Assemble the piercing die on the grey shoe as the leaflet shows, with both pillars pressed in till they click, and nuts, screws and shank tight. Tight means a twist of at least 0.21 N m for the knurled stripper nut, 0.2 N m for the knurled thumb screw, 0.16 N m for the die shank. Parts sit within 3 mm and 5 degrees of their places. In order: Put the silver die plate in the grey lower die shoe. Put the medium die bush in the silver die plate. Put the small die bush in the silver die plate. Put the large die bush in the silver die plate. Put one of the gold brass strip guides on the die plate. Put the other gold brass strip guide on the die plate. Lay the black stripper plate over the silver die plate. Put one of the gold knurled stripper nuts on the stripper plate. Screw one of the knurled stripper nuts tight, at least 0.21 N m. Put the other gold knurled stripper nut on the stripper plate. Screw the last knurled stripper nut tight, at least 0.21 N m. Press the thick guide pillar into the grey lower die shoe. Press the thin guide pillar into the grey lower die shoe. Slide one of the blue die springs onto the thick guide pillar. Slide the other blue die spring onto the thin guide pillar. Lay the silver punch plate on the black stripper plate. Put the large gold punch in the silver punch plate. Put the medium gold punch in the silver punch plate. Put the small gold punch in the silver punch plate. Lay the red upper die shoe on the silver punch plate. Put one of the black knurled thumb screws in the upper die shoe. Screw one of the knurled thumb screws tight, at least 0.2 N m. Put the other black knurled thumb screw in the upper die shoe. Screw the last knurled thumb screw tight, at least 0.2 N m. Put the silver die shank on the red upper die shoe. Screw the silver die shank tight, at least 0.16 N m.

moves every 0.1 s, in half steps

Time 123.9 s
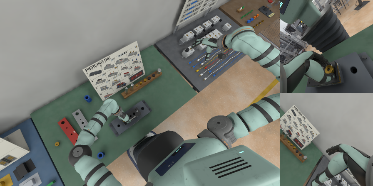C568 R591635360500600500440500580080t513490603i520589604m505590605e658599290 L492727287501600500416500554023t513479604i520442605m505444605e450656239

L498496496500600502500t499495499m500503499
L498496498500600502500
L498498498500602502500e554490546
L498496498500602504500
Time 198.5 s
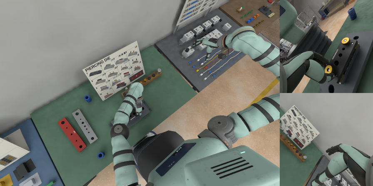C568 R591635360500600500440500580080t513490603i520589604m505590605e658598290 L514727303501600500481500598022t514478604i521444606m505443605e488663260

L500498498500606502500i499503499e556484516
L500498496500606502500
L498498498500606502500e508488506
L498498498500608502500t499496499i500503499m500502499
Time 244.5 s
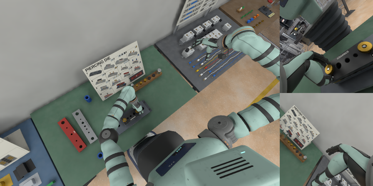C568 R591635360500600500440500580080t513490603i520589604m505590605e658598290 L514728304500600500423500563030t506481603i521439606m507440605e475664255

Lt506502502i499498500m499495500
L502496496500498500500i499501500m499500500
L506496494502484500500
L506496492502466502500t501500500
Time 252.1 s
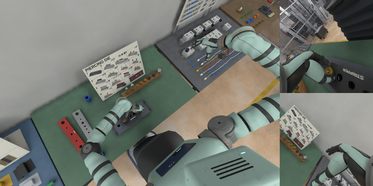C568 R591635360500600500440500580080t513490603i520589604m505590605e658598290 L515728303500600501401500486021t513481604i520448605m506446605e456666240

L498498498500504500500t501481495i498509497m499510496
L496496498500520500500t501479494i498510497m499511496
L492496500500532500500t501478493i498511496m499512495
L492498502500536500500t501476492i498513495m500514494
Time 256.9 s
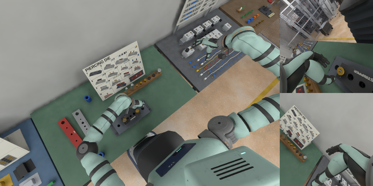C568 R591635360500600500440500580080t513490603i520589604m505590605e658598290 L513715308499600500404499471035t513484604i520436605m505437605e454660242

L488452554500466498500t500501500i500501500m500499500
L486464556502464498500i500499500m500499500
L486470556502462500500i500498500
L486474556502462500500i500499500
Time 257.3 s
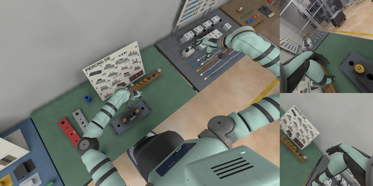C568 R591635360500600500440500580080t513490603i520589604m505590605e658598290 L510707321500600500416500446036t513484604i520436605m505436605e456654246

L486480556502464500500
L488484556500464500500
L488488558500462500500
L488492558502462502500
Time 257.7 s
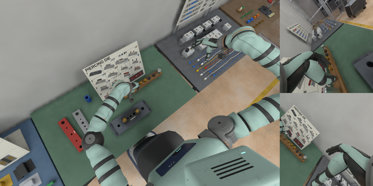C568 R591635360500600500440500580080t513490603i520589604m505590605e658598290 L507705335500600499434499424036t513485604i520436605m505436605e462650251

L486494556504464502500
L486500552502466500500
L488506548502468500500
L492514536502476502500
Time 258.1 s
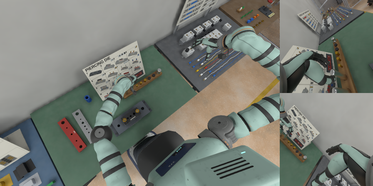C568 R591635360500600500440500580080t513490603i520589604m505590605e658598290 L505706346501600499455500411036t513485604i520436605m505436605e470649257

L494518522502484502500
L496512508
hold
hold
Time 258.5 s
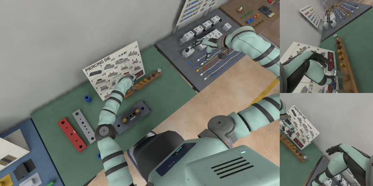C568 R591635360500600500440500580080t513490603i520589604m505590605e658598290 L504708349500600500459500409036t513485604i520436605m505436605e474650258

hold
hold
hold
L502496498
hold
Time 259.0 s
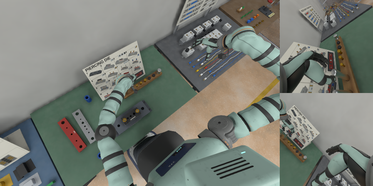C568 R591635360500600500440500580080t513490603i520589604m505590605e658598290 L504708349500600500459500409036t513485604i520436605m505436605e474650259

hold
hold
L500504496
L500514496t500497500i500503500m500503500e508504502
L500524496t500498500i500501500m500501500
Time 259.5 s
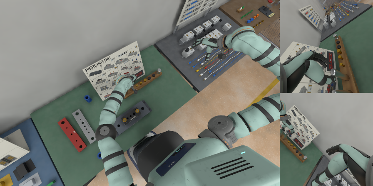C568 R591635360500600500440500580080t513490603i520589604m505590605e658598290 L504710349500600500459500409035t513484604i520437605m505437605e475651259

L500528496t501492499i500503500m500504499
L500524496t500499500i500501500m500501500
L500514496t500494499i500504499m500503499
L500506496t500501500i500501500m500501500
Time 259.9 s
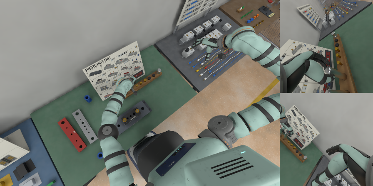C568 R591635360500600500440500580080t513490603i520589604m505590605e658598290 L504716349500600500459500409028t513480604i520440605m505439605e476654259

Lt500497500i500502500m500502500
Lt500502501i500500501m500500501
Lt500497500i500501500m500501500
Lt500500501i500502500m500501500
Lt500496500i500505500m500505500
Lt500496500
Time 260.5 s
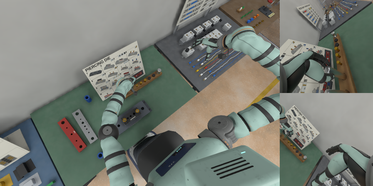C568 R591635360500600500440500580080t513490603i520589604m505590605e658598290 L504716349500600500459500409023t513478605i520443605m505442605e477654259

Lt500495500i500505500m500504500
Lt500496500i500505500m500505500
Lt500501500i500501500m500505500
Lm500503500
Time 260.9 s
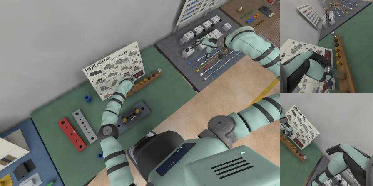C568 R591635360500600500440500580080t513490603i520589604m505590605e658598290 L504716348500600500459500409017t513476605i520447606m505447606e476654259

Lt500491498i499504499m500501499
Lt501485496i499506498m500502498
Lt501489498i499504499m500501499
Lt501490497i499505498m500503498
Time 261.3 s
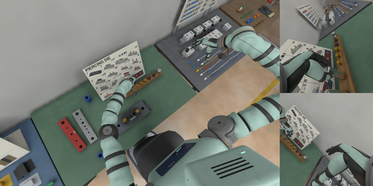C568 R591635360500600500440500580080t513490603i520589604m505590605e658598290 L504716348500600500459500409015t513474605i520447605m505447605e476654259

Lt501489497i499507498m500505498
Lt501488496
hold
L500494496m500505498
L500482496t502488496i498508498
L500466496t502487496m500506498
L502446490502502500500t502486495i498509497
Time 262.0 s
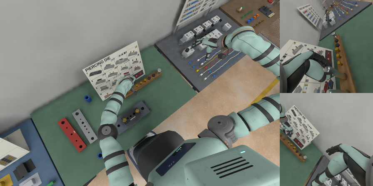C568 R591635360500600500440500580080t513490603i520589604m505590605e658598290 L504713349500600500459500409014t513474604i520447606m505447605e475652259

L506434482502506500500t502484495m500507497
L518442460500518500500
L531458440498530500500
L537472430498536500500e460486476
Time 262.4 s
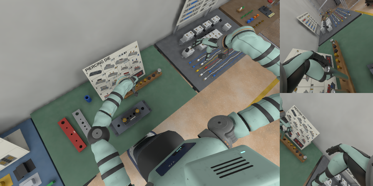C568 R591635360500600500440500580080t513490603i520589604m505590605e658598290 L508703341499600501448500415014t513474604i520447605m505447605e467646255

L537480428500536498500e464492478
L535488430500536498500e472502482
L537494430498536498500e480508486
L537498428498536500500
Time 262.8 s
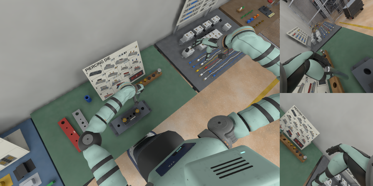C568 R591635360500600500440500580080t513490603i520589604m505590605e658598290 L516701327500600501427500432014t513474604i520447605m505447605e459645250

L537502430498536500500
L533508436498532500500
L526512446498528498500
L518516462500520498500
